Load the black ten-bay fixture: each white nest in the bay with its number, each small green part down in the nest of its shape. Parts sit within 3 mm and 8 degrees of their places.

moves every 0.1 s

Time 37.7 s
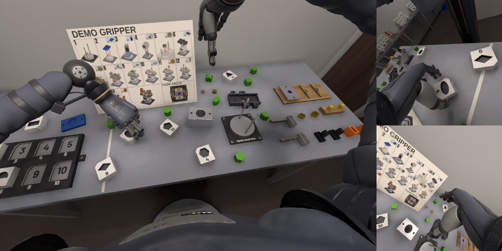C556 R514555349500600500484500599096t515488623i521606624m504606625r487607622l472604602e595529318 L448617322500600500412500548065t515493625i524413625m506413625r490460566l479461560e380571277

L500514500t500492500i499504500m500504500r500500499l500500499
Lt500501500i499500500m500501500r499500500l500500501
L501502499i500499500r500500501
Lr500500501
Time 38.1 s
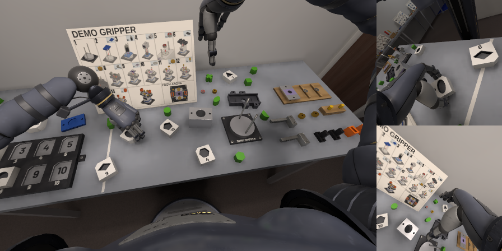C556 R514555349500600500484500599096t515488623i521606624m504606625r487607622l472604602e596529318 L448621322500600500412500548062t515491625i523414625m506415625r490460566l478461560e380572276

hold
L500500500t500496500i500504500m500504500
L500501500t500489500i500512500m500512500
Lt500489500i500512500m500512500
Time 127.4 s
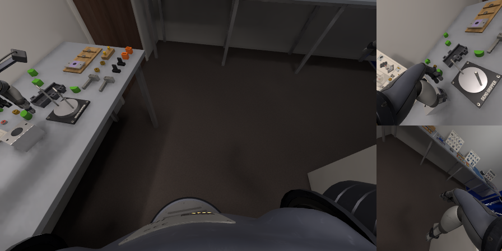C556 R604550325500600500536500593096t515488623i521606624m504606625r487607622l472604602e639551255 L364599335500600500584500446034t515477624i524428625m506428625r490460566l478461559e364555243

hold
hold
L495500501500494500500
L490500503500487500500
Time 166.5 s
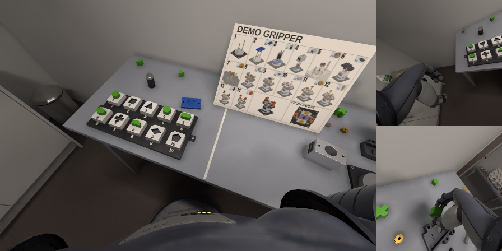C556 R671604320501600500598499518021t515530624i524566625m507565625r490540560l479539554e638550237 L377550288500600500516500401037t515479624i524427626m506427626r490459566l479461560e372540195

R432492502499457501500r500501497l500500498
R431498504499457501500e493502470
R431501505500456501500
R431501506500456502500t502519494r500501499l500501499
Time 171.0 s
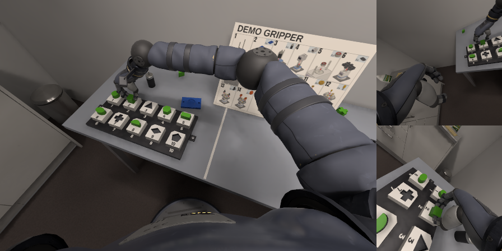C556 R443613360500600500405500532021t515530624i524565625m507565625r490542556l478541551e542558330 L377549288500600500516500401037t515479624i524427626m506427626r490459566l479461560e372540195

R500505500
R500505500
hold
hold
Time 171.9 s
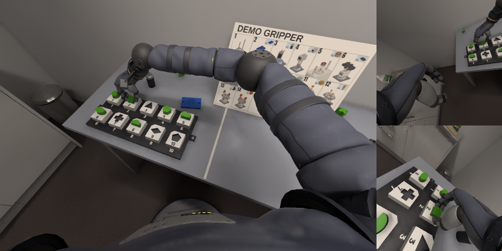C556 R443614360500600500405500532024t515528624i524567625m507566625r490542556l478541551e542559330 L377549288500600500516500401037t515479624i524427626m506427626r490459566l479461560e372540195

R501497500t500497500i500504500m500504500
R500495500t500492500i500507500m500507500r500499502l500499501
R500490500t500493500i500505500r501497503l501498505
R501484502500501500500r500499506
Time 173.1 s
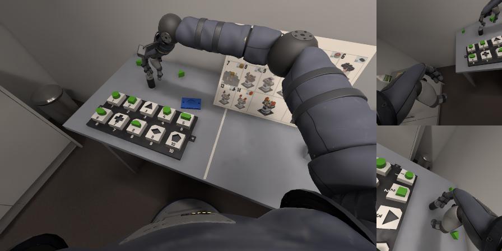C556 R469601382500600500424500566039t515520624i524574625m507574625r490540565l478539559e560549331 L377550288500600500516500401037t515479624i524427626m506427626r490459566l479461560e372540195

R542504545500520500500
R540509547500520500500
R535521544500519499500l501500500
R529528540500516499500
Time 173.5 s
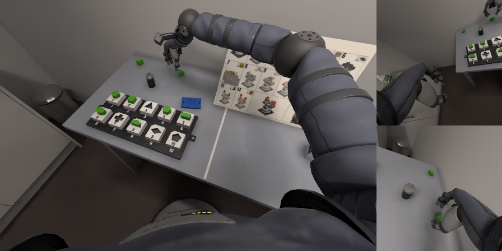C556 R486604402500600500447500585039t515520624i524574625m507574625r490540566l478539560e562550331 L377549288500600500516500401037t515479624i524427626m506427626r490459566l479461560e372540195

R520526529501511500500
R512518518501507500500
R505509507
hold
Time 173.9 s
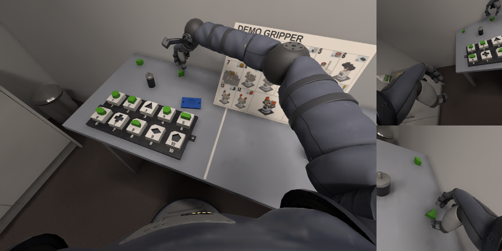C556 R492612410500600500457500590039t515520624i524574625m507574625r490540566l479539559e558555331 L377549288500600500516500401037t515479624i524427626m506427626r490459566l479461560e372540195

hold
hold
R499508501t500504500i500496500m500496500
R499516501t500505499i500498500m500497499
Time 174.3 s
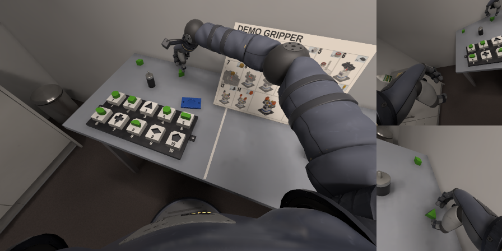C556 R492613411500600500457500590039t515520624i524574625m507574625r490540566l479539559e558556331 L377549288500600500516500401037t515479624i524427626m506427626r490459566l479461560e372540195

R499518500t500503500i500498500m500497500
R500514500t500505499i499498499m500498499
R500508499t501511498i499494499m499495499r500500498l500500498
Rt500501500i500499500m500499500r500501500l500499500
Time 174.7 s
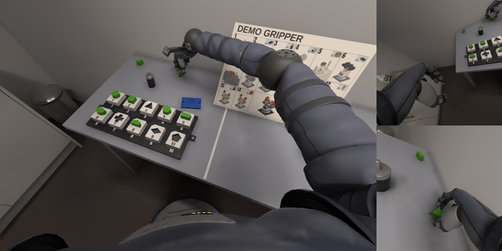C556 R492620410500600500457500590029t515526624i523570625m507570625r490540566l479539559e557559331 L377549288500600500516500401037t515479624i524427626m506427626r490459566l479461560e372540195

Rt499496501m500501501r500500501l500500501
Rl500500501
Rt500501501i500498501m500497501
R500500500t500511500i500490500m500488500
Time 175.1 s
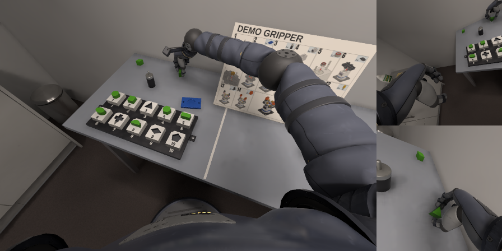C556 R492620410500600500457500590030t515525624i524569625m506570625r490540566l479539560e557559331 L377549288500600500516500401037t515479624i524427626m506427626r490459566l479461560e372540195

R500501500i500489500
Rt500505499i500498499m500498499r500500499
Rt501509497i499498499m500498498r500500498l500500498
R500500500t502515495i499496498m500495497r500500497l501500497
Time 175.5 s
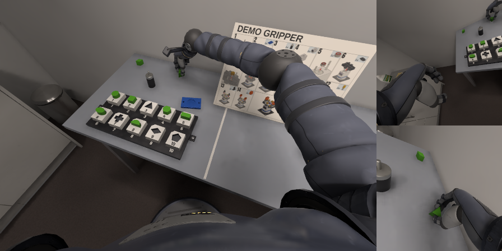C556 R492620411500600500457500590016t515532624i524564625m506563625r490540565l479539559e557560331 L377549288500600500516500401037t515479624i524427626m506427626r490459566l479461560e372540195

R500497499500501500500i499493498r500500497
R497490493500503500500t501513496i499492498m499492497r500500497l501501497e504488501
R492482484500506500500r500500497
R484472470500512500500i498492498r500500497l500500498
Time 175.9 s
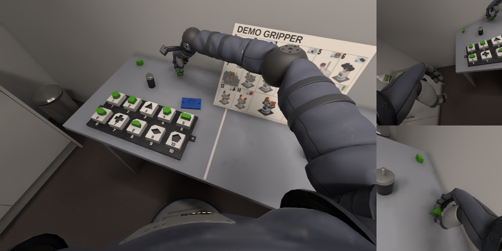C556 R490617407500600500461500592013t516534624i524563625m506560625r490540561l479540555e559556331 L377550288500600500516500401037t515479624i524427626m506427626r490459566l479461560e372540195

R477468456500518500500t501513496r500500497l500500498
R472476447500522499500
R470489442499524499500i499491497m501495498r500501497l500501498e480485500
R468497440499524500500e471488499
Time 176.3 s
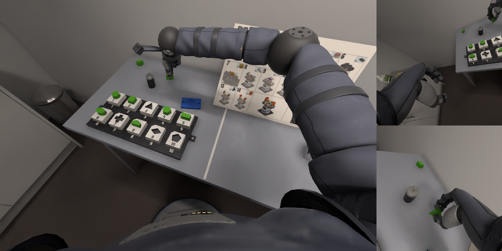C556 R479607386500600500490500600013t516534624i524563625m506560625r490540558l479540553e557547331 L377550288500600500516500401037t515479624i524427626m506427626r490459566l479461560e372540195

R468499441500524500500
R469500442499523499500t500513496r499501499l500501499
R470500445499522499500t501514496i498493498
R477502456499518499500
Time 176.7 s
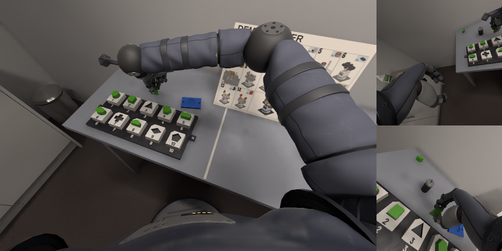C556 R466606362500600501524499597013t515534624i525562625m506560625r490541557l478541552e541545330 L377549288500600500516500401037t515479624i524427626m506427626r490459566l479461560e372540195

R484504469499513499500r500502499e474516495
R492508483499507500500e487519497
R497512493e494518498
Le500500500
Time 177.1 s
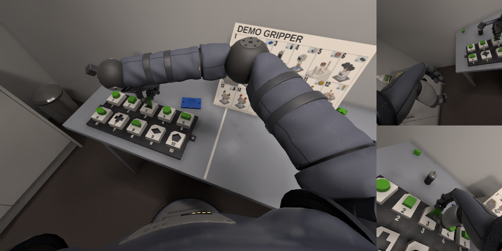C556 R462610353500600500536500593013t515534624i525563625m506561625r490543556l478542551e534553328 L377550288500600500516500401037t515479624i524427626m506427626r490459566l479461560e372540195

R500503500
R500501500
hold
hold
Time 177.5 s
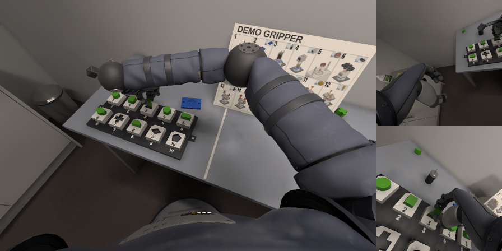C556 R462610353500600500536500593013t515534624i525563625m506561625r490543556l478542551e534554328 L377550288500600500516500401037t515479624i524427626m506427626r490459566l479461560e372540195

R500501498
R500502497
R500503498
R500503499
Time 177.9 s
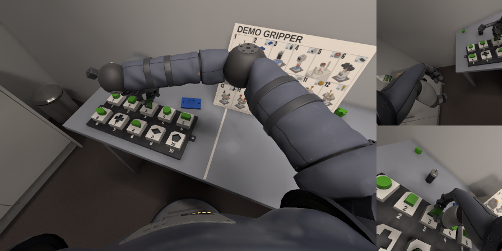C556 R462611353500600500536500593013t515534624i525563625m506561625r490543556l478542551e533554328 L377550288500600500516500401037t515479624i524427626m506427626r490459566l479461560e372540195

R500504500
R500505500
R500506500
R500506500
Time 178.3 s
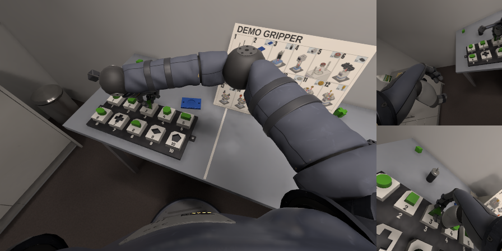C556 R462613353500600500536500593013t515534624i525563625m506561625r490543556l478542551e533556328 L377550288500600500516500401037t515479624i524427626m506427626r490459566l479461560e372540195

R500505500
R500504500
hold
R501501500
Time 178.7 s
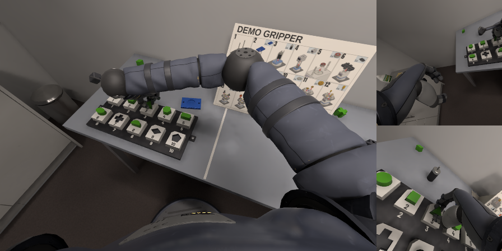C556 R462615353500600500536500593013t515534624i525563625m506561625r490543556l478542551e533557328 L377550288500600500516500401037t515479624i524427626m506427626r490459566l479461560e372540195

hold
hold
R500500500t501510496i498495498m500496498
Rt500504499i499498499m500498499
R500499500t500499500i500501500m500501500
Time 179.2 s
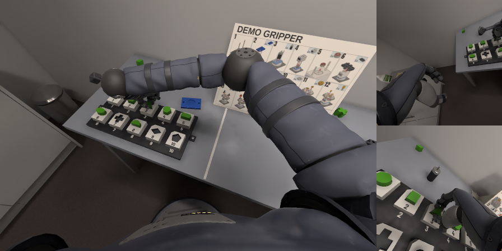C556 R462615353500600500536500593014t515534624i524564625m506561625r490543556l478542551e533557328 L377550288500600500516500401037t515479624i524427626m506427626r490459566l479461560e372540195

R500498500t500498500i500502500m500502500
R500497500t500497500i500503500m500503500
R501495500t500496500i500504500m500504500
R501489500t500487500i500512500m500514500r500498504l500499502
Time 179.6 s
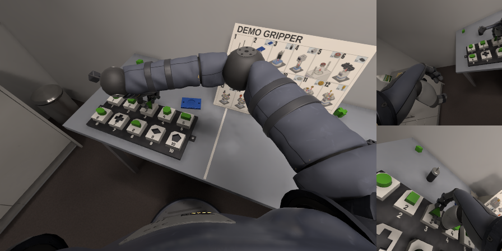C556 R462613353500600500536500593022t515529624i525568625m506565625r490543556l478542551e533556328 L377550288500600500516500401037t515479624i524427626m506427626r490459566l479461560e372540195

R503481500t500486500i499512500m500514500r500499504l501498505
R513467499i499507500m500509500r500498507l500499504
R526455498500499500500e526470506
R543449497500497500500r500501503l500500502e544452506 Le500500500
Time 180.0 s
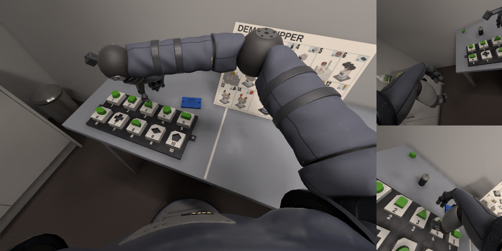C556 R469596352500600501534500594045t515517624i524577625m506577625r490540563l478540556e540547330 L377549288500600500515500401037t515479624i524427626m506427626r490459566l479461560e372540195

R557448493r500500502e558444501
R565447490499497499500r500500502l500500502e565442493
R568450487499496499500l500500502e569445482
R567448486499496499500e571457476
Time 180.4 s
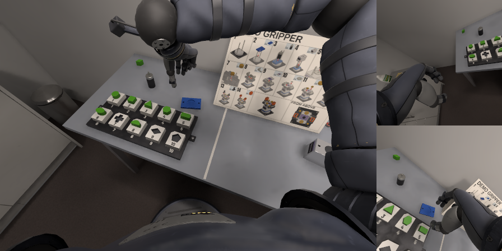C556 R493578349500600501530499595046t515516624i524577625m506577625r490541565l478540558e566525327 L377550288500600500516500401037t515479624i524427626m506427626r490459566l479461560e372540195

R567448484499497499500r500500501e570473472
R567449483499497499500l501499501e568489471
R567450483499497500500
R567454483499497500500
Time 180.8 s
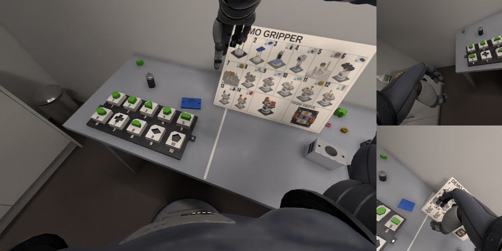C556 R521557342499600501526500597046t515516624i524577625m506577625r490541566l479539560e596518314 L377550288500600500516500401037t515479624i524427626m506427626r490459566l479461560e372540195

R566461482499496499500
R566476481499496499500
R566490482499497499500
R567498482499497499500
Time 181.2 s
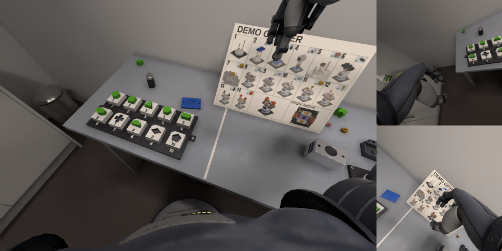C556 R553545333500600500520500598046t515516624i524577625m506577625r490541566l479539560e620525296 L377550288500600500516500401037t515479624i524427626m506427626r490459566l479461560e372540195

R566500483500496500500
R566502484500496500500
R566507484500497499500
R566519486499497499500
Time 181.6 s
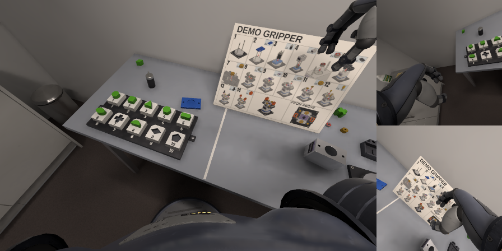C556 R581548326500600500515500599046t515516624i524577625m506577625r490541566l479539560e635542272 L377550288500600500516500401037t515479624i524427626m506427626r490459566l479461560e372540195

R566532488499497499500e513548432
R567543490500497500500e504550431
R567549493501496500500e495545434
R568551497500496499500e490536443
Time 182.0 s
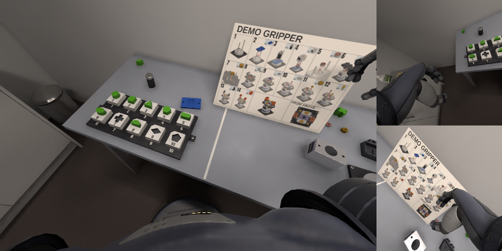C556 R606564323499600500510500600046t515516624i524577625m506577625r490541566l479539560e638562243 L377550288500600500516500401037t515479624i524427626m506427626r490459566l479461560e371540195

R568551501500497499500e488527456
R567552508500497499500e491517471
R565552516501497499500e495509487
R562551526501497499500e501500505
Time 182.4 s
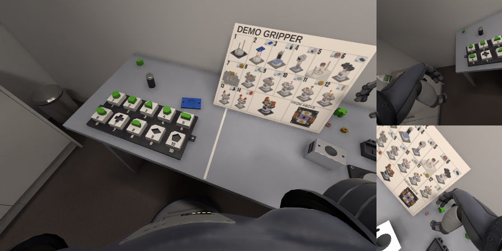C556 R638589327499600500504500600046t515516624i524577625m506577625r490541566l479539560e634570230 L377550288500600500516500401037t515479624i524427626m506427626r490459566l479461560e372541195

R556551535501497499500e506493521
R546550543500497499500e509488534
R535545545500497499500
R523533537501498499500
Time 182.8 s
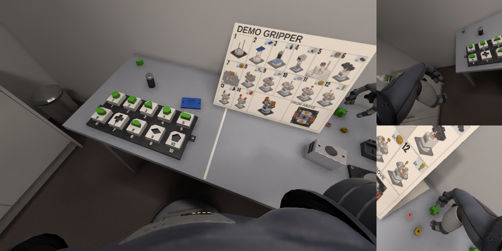C556 R656609344499600499500501600046t515516624i524577625m506577625r490541566l479539560e637565242 L377550288500600500516500401037t515479624i524427626m506427626r490459566l479461560e371540195

R512520525
R504508512
R500501505
hold
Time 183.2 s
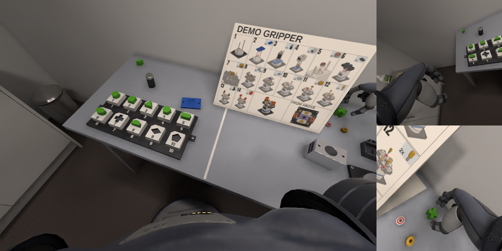C556 R659613349500600500499500600046t515516624i524577625m506577625r490541566l479539560e638562249 L377550288500600500516500401037t515479624i524427626m506427626r490459566l479461560e372540195

hold
hold
hold
R501508500
R501516500
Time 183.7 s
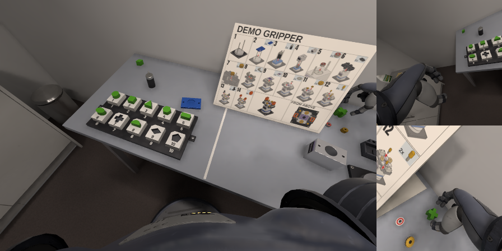C556 R659614349500600500499500600046t515516624i524577625m506577625r490541566l479539560e638562249 L377550288500600500516500401037t515479624i524427626m506427626r490459566l479461560e372540195

R501517501
R500513501
R500507500
hold
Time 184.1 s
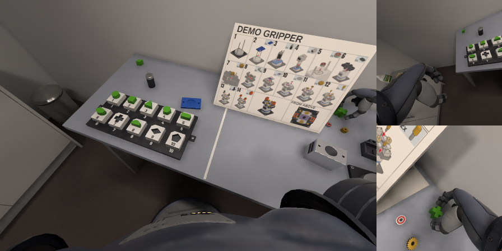C556 R659620349500600500499500600046t515516624i524577625m506577625r490541566l479539560e638562250 L377550288500600500516500401037t515479624i524427626m506427626r490459566l479461560e371540195

R500500500
hold
Rt500504500i500496500m500497500
R499501500t500512500i500488500m500489500
R499501500i500488500m500489500
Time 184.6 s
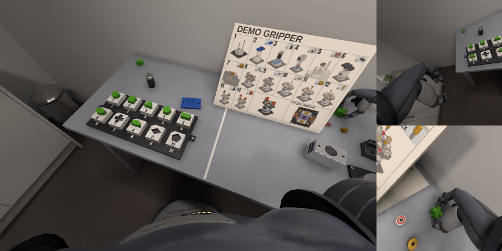C556 R659620349500600500499500600037t515521624i524572625m506573625r490541566l479539560e638561250 L377550288500600500516500401037t515479624i524427626m506427626r490459566l479461560e372540195

Rt500510500i500495500m500490500
Rt500502499i500498499m500500499
R500500500t501511497i499494498m500497498r500500498l500500498
R500498500t502518495i498490498m500493497r500500497
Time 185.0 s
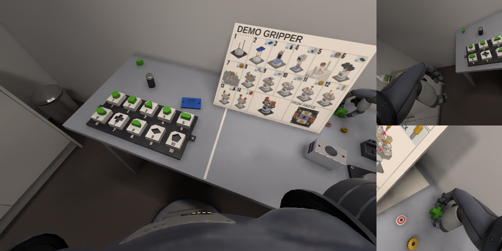C556 R659620349500600500500500600029t515524624i524568625m506568625r490541565l479539559e638561250 L377550288500600500516500401037t515479624i524427626m506427626r490459566l479461560e372540195

R500490500500499500500t501514496i499492498m500494498l501500497
R499481498t501515497i499491498m500493498r500500497
R494468489500497500500r500500497l501501497e498510487
R489457478500494500500r500500497
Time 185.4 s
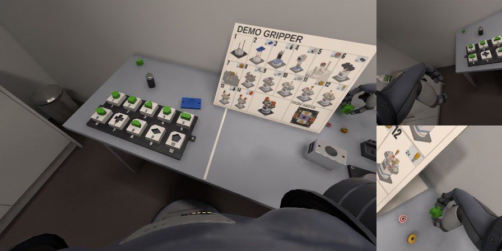C556 R657610346500600500496500600026t514526624i525569626m506565624r490540561l479540555e638563247 L377550288500600500516500401037t515479624i524427626m506427626r490459566l479461560e372540195

R478451466500489500500t503515496i498489497m500496499r500500497l500500498
R467450458499485500500t504517495i498487496r500500497l500500498
R455449458499483500500t504519494i497486496m500497499l500500498e494512476
R446451463499483500500i497485496m500496499r500501498l500501498e495510483
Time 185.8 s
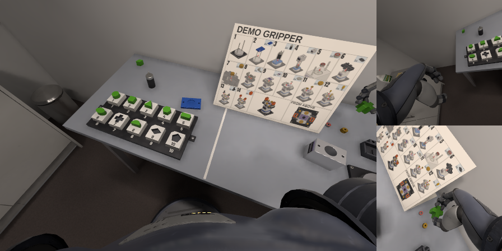C556 R642589329501600501475499597025t514527624i525570626m506564624r490540558l479540553e636569236 L377550288500600500516500401037t515479624i524427626m506427626r490459566l479461560e372540195

R441458471499482501500e498504493
R437467479499482501500t504518495r499501498l500501499e500500501
R435480486499482501500e501499504
R434492490499482501500e502497507
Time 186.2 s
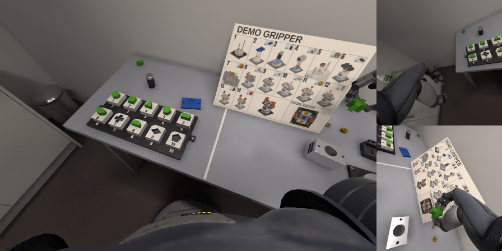C556 R615577321501600501451500587024t514527624i524570626m506563624r490541557l478541551e635570234 L377550288500600500516500401037t515479624i524427626m506427626r490459566l479461560e372540195

R433499495499482501500m500498499r500502499l500501499e504494510
R432500498499482501500e505490518
R432500501499481501500e506485526
R432500504500482501500e506479533
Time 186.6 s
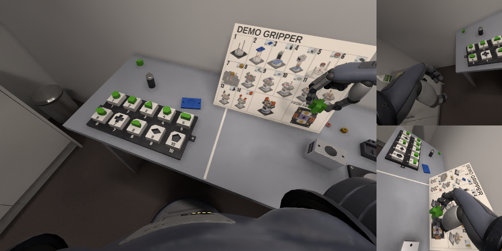C556 R587577320501600500430501571024t514527624i524570626m506563624r490543556l478542551e637566241 L377550288500600500516500401037t515479624i524427626m506427626r490459566l479461560e372540195

R432501506500482501500
R432501506500482501500
R433500507500482502500
R433500509500483502500
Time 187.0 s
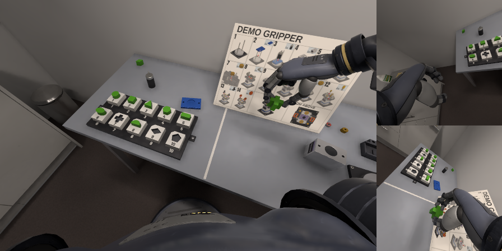C556 R562576323501600500416501554024t514527624i524570626m506564624r490543556l478542551e638552260 L377550288500600500516500401037t515479624i524427626m506427626r490459566l479461560e372540195

R433500510500484501500t505518494i497484495
R432500510500486501500e476460563
R432500510500490501500e468460561
R433500511500495501500e461463558
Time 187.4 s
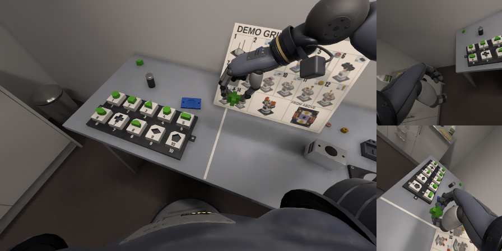C556 R530576327501600500406501535024t516527623i524570626m506563624r490543556l478542551e628535286 L377550288500600500516500401037t515479624i524427626m506427626r490459566l479461560e372540195

R433500511500498501500e454470556
R433500511e449472551
R433501510e444475545
R433500510e440478539
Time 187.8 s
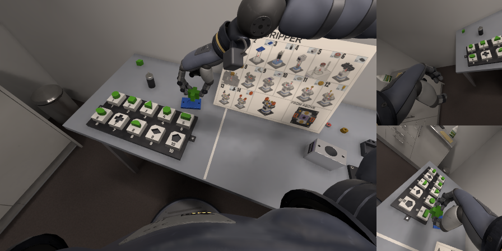C556 R506577331501600500406501534024t516527623i523570626m506563624r490543556l478542551e607523308 L377550288500600500516500401037t515479624i524427626m506427626r490459566l479461560e372540195

R433500510e438484534
R433501510e436488529
R433504509e435492524
R433508508e434498519
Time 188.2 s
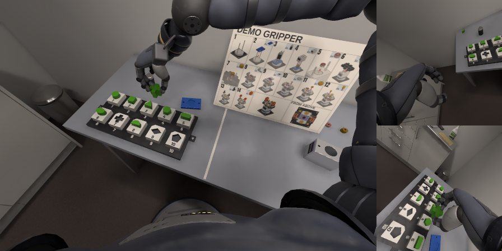C556 R478577335501600500406501534024t516527623i523570626m506563624r490543556l478542551e580517321 L377550288500600500516500401037t515479624i524427626m506427626r490459566l479461560e372540195

R433520507t502518495i498483495m500499500e433506516
R433533506e431515513
R434543504e432523509
R439549502e436530505
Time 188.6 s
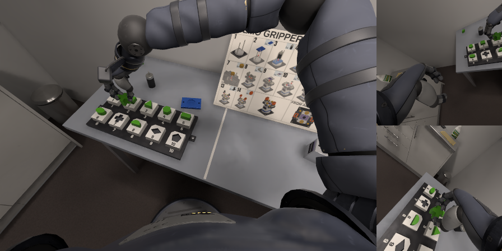C556 R447592338501600499406501534024t515527624i524570626m506564624r490543556l478542551e551523327 L377550288500600500516500401037t515479624i524427626m506427626r490459566l479461560e372540195

R452549501
R467545500e466538502
R483535499e485537503
R494523500e498532504
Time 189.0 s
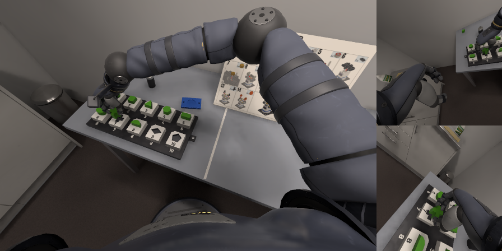C556 R435609338501600500406501534024t514527624i524570626m506564624r490543556l478542551e535538328 L377550288500600500516500401037t515479624i524427626m506427626r490459566l479461560e372540195

R499511501e500516502
Re502506501
hold
hold
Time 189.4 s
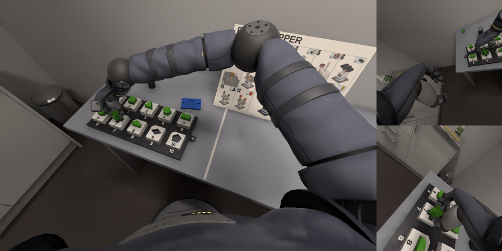C556 R434611338500600500406500534024t514527624i524570626m506564624r490543556l478542551e536544328 L377551288500600500516500401037t515479624i524427626m506427626r490459566l479461560e372540195

hold
Rt505518495
R501500500499503501500
R502501499497508503500e506509502
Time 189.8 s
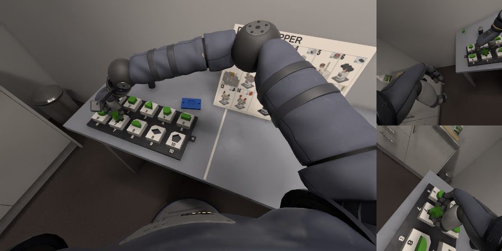C556 R435611338499600499407500538025t515527624i524570626m506564624r490543556l478542551e536544328 L377550288500600500516500401037t515479624i524427626m506427626r490459566l479461560e372540195

R502502500497509503500
R502503500498506501500
R501503500
R500505499
